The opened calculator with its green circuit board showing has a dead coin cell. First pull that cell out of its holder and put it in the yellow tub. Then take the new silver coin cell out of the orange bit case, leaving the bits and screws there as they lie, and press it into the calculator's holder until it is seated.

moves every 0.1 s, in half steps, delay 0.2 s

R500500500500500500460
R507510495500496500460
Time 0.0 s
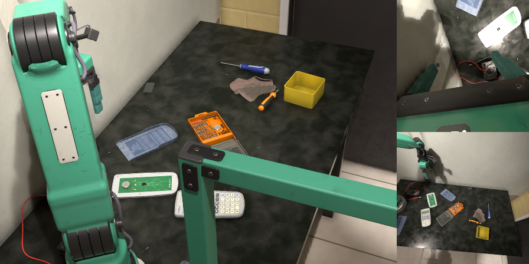C541 R423682483500600500591500459110

R519526488500490500460
R535548479500484500460
R550568469500478500460
R561586461500474500468
R569598456500472500500
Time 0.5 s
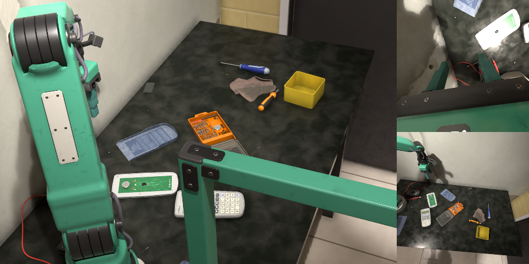C541 R427687481500600500594500465049

R569608456500472500500
R566614457500470500500
R558614464500470500500
R546606469500472500500
R531590478500474500500
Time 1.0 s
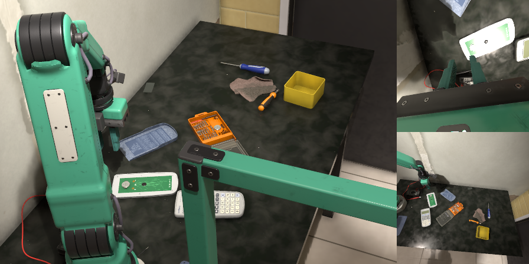C541 R441708472500600500599500485028

R519572488500478500500
R510548494500484500500
R504526498
hold
hold
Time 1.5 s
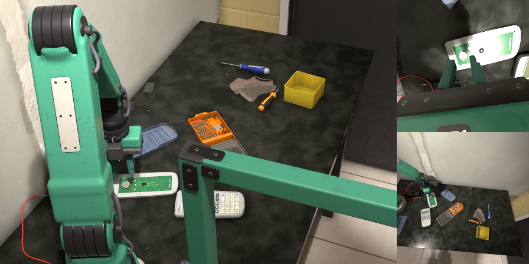C541 R446724469500600500600500501028

hold
R500502500
R500512500
R500524500
R498530499
R498532499
R500528500
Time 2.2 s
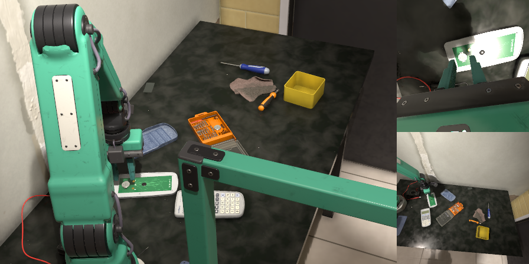C541 R446727469500600500600500502028

R500522500
hold
hold
hold
R500500500500500500472
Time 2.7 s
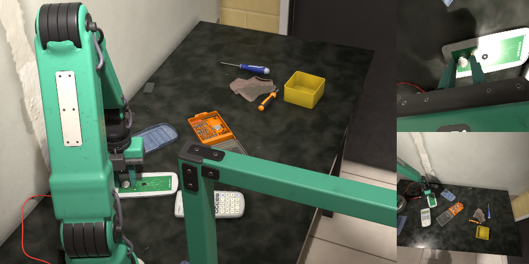C541 R446732468500600500600500502028

hold
hold
hold
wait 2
R500500500493500500500
R500500500484500500500
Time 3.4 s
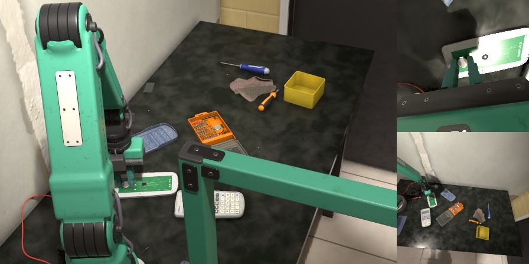C541 R446732468500600500600500502018

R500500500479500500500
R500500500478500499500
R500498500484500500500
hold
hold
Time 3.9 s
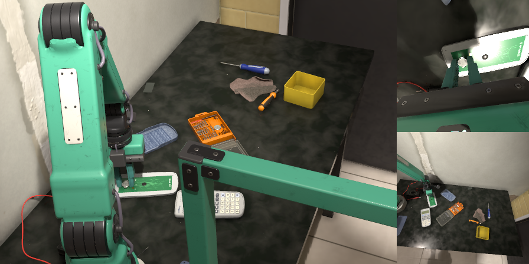C541 R446732468500599489600500502018

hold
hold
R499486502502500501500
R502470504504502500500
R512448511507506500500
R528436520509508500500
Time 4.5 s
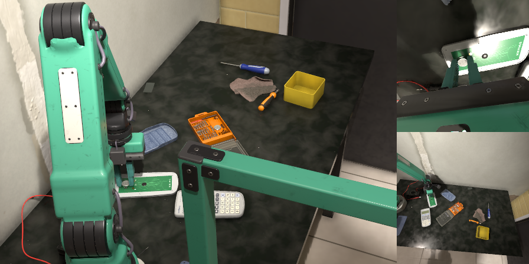C541 R446731469500599487600500502018

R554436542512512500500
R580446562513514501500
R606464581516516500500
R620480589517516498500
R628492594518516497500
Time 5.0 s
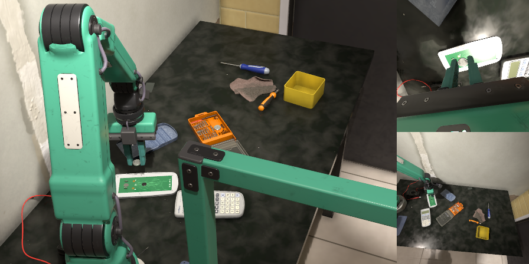C541 R456719476499600494600500495019

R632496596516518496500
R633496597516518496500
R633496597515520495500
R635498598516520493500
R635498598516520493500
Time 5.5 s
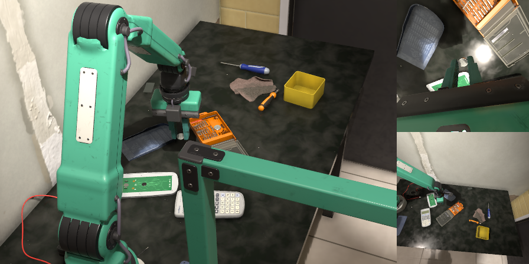C541 R482717495502600505598499482019

R635498598518520492500
R635496598519520490500
R637496599522520490500
R637496599523520488500
R637496599525520489500
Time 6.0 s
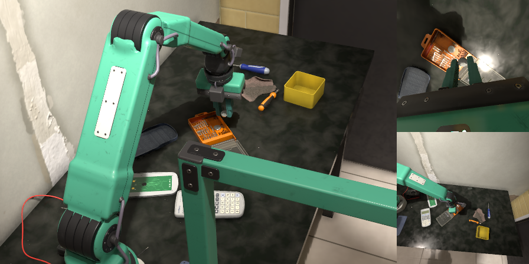C541 R510716516508598516595497468018

R637496599528520488500
R637496599529520486500
R637494599530518485500
R630494595530518485500
R622496588530516485500
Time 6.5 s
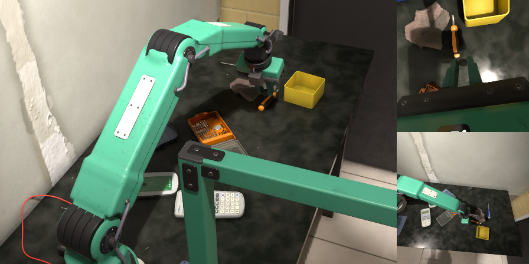C541 R539715536520593531589497454018

R605500578529514486500
R590504568526512487500
R569510553521510491500
R552518539517510494500
R530518524
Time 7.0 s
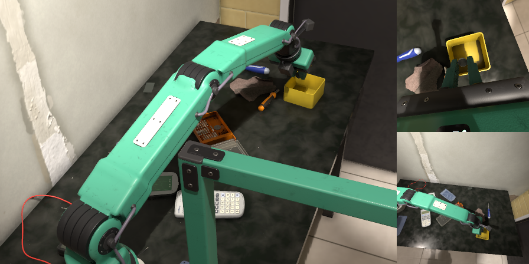C541 R562714552532584545583498444018

hold
R506504506503502499500
hold
hold
hold
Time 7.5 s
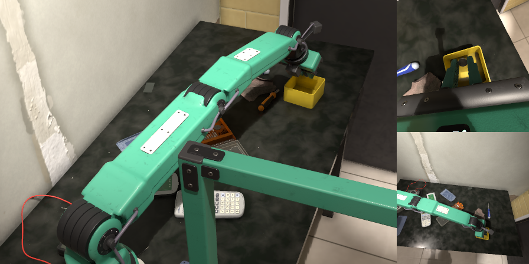C541 R567717556535580549581500441018

R504520505504500498500
R508538509505500496500
R507562508505500496500
R506572506
R501566503
R502554501501500498510
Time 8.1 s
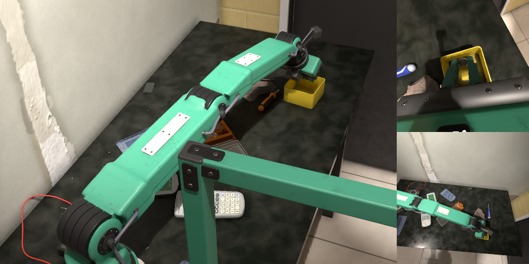C541 R568722557537578550581500441018

R500530500500500500508
R500516500
hold
hold
hold
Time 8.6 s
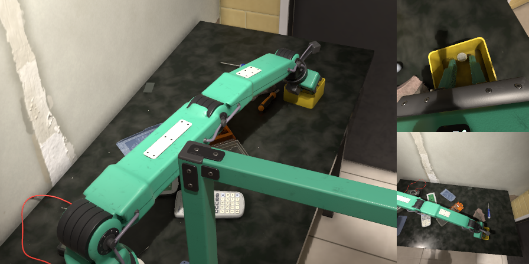C541 R569732557537578551581500441026

R500478500
R500452500
R497418498502502501500
R490400494500504504474
R463406476491506516500
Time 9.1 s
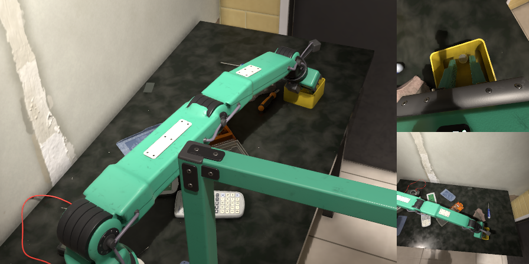C541 R569729557537578551581500441026

R433424460481510526500
R406456442471514534500
R390482430466518540500
R382502424459520543500
R379510422455524543500
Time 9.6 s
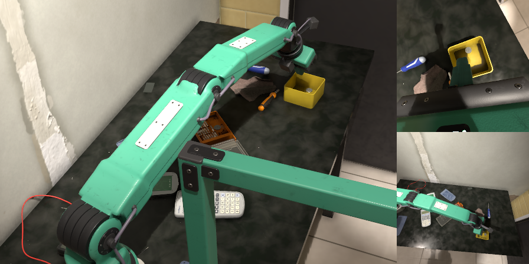C541 R560712552530585543577505437000

R377512421451526541500
R375512420448528539500
R376512418445528535500
R378510419443528532500
R380514420441528526500
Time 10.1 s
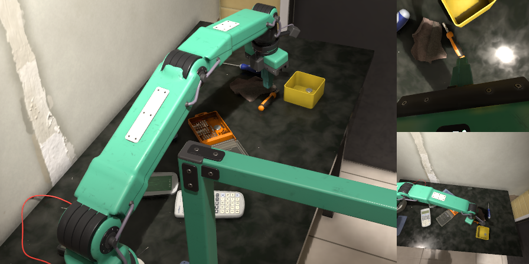C541 R535713536507599511564504423000

R383520422440526524500
R396536429443524518500
R413550439449520512500
R441560455458518508500
R465556473470514504500
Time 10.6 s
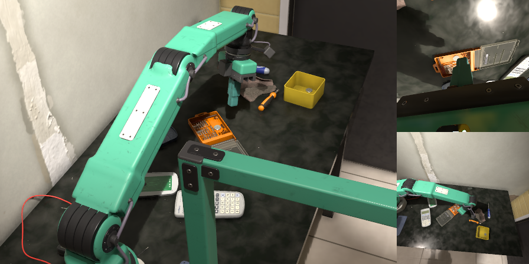C541 R511716521486595472549482415000

R486538488483510502500
hold
hold
hold
hold
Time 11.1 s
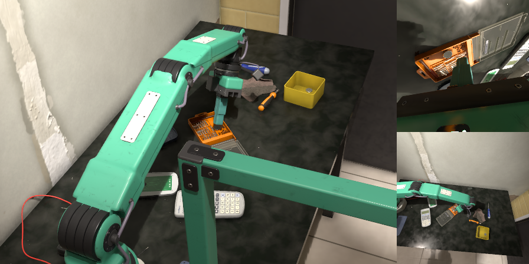C541 R503726515480587455542466416000

R498510499
R497518498
R497524498
R498524499
R500522500
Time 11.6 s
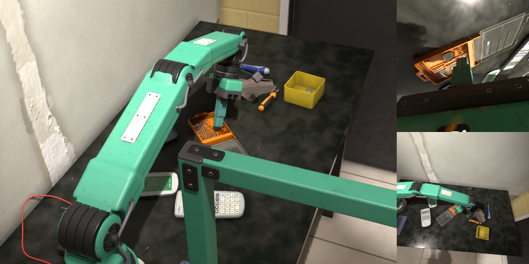C541 R502728514480587455541466416000

R500518500
R499510502500500500500
R497504505
R496502511
R494500515498500499500
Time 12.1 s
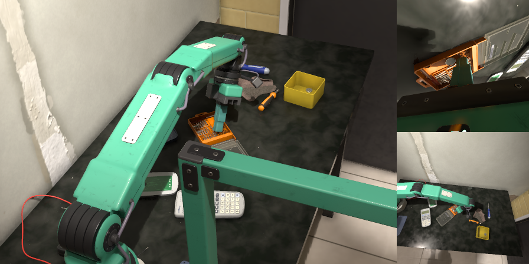C541 R502731515480587455541466416000

R494500515
R495500513
R498494508506500497500
R500486507515500495525
R501484510528500488500
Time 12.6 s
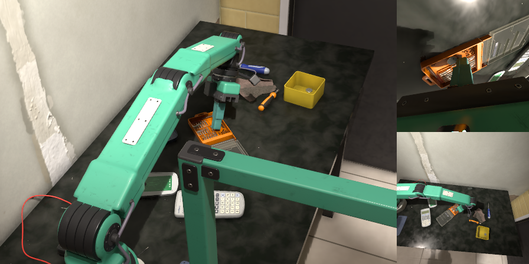C541 R501731517480587454541465416000

R501484514539500483500
R501490519549500479500
R502494520551500479500
R501498519549500479500
R502500517543500481500
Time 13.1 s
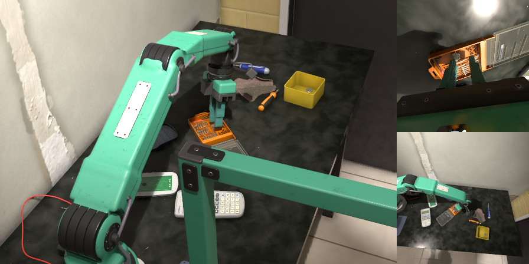C541 R501729520490597476539482410025

R500500512530500487500
hold
R501500503506500497500
hold
hold
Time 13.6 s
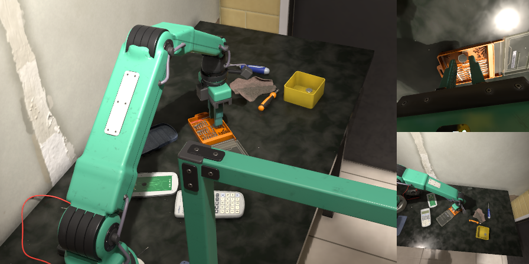C541 R502729523500600499538500407025

hold
R500510500
R500520500
R500526500
R500524500
hold
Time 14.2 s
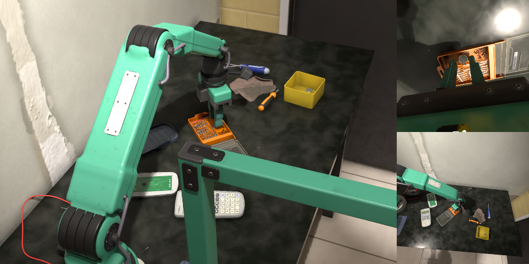C541 R502730523500600500538500407025

hold
hold
R500500500500500500485
hold
hold
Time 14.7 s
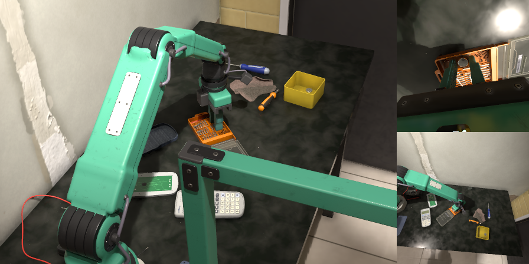C541 R502733523500600500538500407025

hold
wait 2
R500478500500498500500
R496454495500494500500
R478428478500482500500
R454420455500468500500
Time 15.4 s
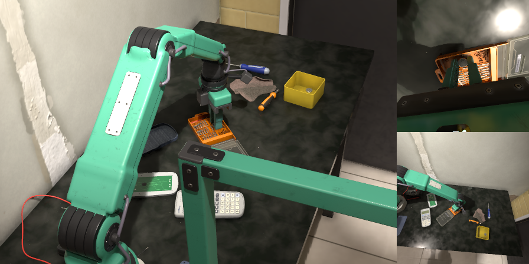C541 R502732523500600500538500408018

R424434427500456500500
R403458403500446500500
R391480389497440501500
R384492385497434501500
R383498382497432501500
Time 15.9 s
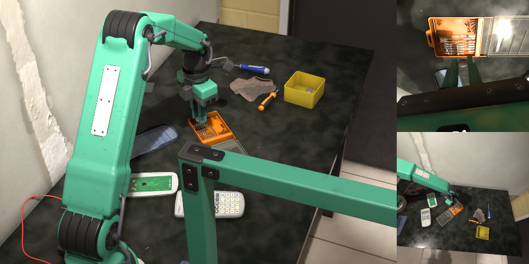C541 R489719510500600501561500421018

R381500381500430500500
R381502381500430500500
R383502382500432500500
R389508388497434501500
R401516400497440501500
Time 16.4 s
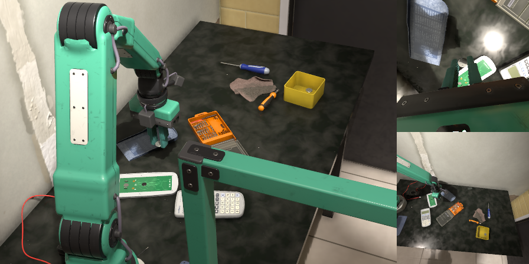C541 R464718486500600501591500460018

R424528424498446499500
R449534448500456500500
R472526472500470500500
hold
hold
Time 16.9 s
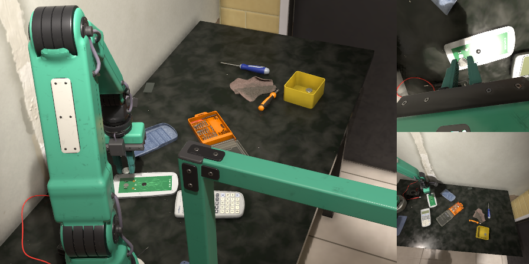C541 R447723469500600500600500498018

hold
R500502500
hold
R500506500
R500516500
R499528502
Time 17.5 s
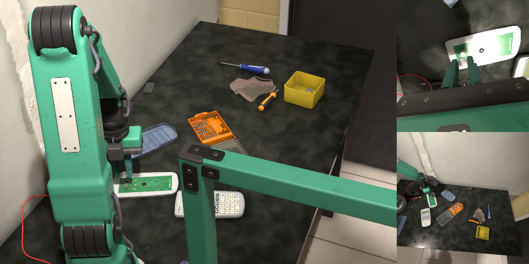C541 R446724468500600500600500502018

R501536503
R501536503
R500532500
R500524500
R500518500
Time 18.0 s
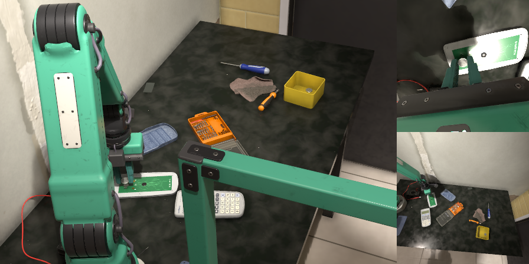C541 R446730469500600500600500502018

R500512500
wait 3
R500502500
R500500500500500500510
R500498500500500500508
hold
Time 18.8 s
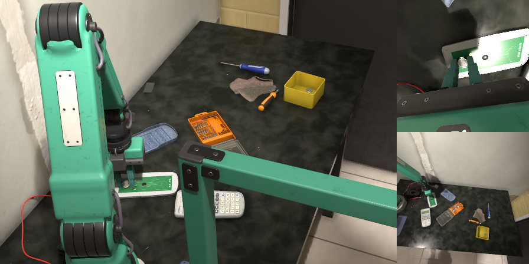C541 R446732469500600500600500502018

hold
R500498500
R500490500
R500478500
R500452500
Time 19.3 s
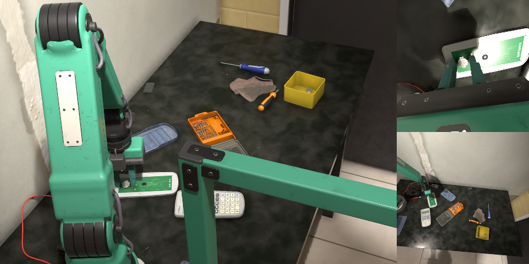C541 R446732469500600500600500502026

R500428500
R500408500
R500402500
R500414500
R500432500
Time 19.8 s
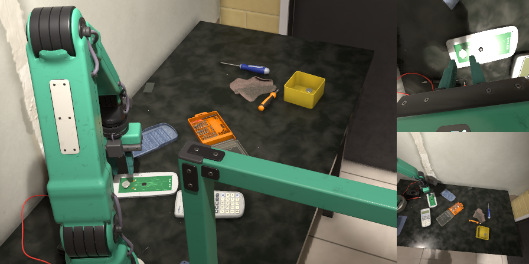C541 R446719469500600500600500502026

R500460500
R500480500
R500494500
hold
hold
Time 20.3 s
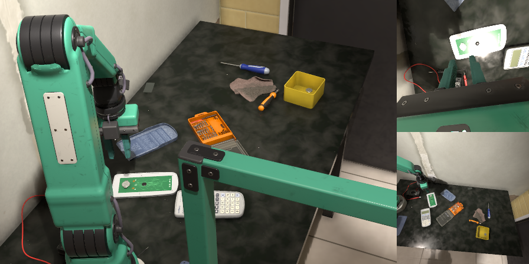C541 R446708469500600500600500502026

hold
hold
hold
hold
hold
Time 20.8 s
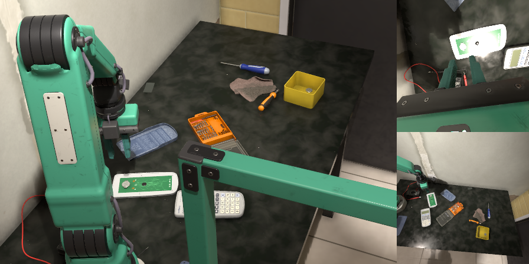C541 R446708469500600500600500502026

hold
hold
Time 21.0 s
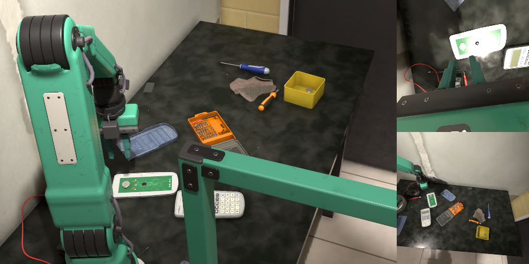C541 R446708469500600500600500502026

hold
hold
hold
hold
hold
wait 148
done
